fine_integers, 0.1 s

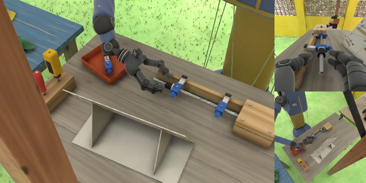R 715 -64 62, -16 94 -29, 99 15 -4, 50, tips 0 -37 176, 15 35 178, -15 35 178. Camera 1431 461 1043, -47 -44 -76, -65 76 -4
71519,-6386,6188,-13129,-14800,-9209,4954,0,-3663,17644,1517,3547,17817,-1517,3534,17774

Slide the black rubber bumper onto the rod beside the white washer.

71737,-8195,7844,-13113,-14810,-9206,4974,0,-3647,17631,1517,3559,17828,-1517,3558,17767
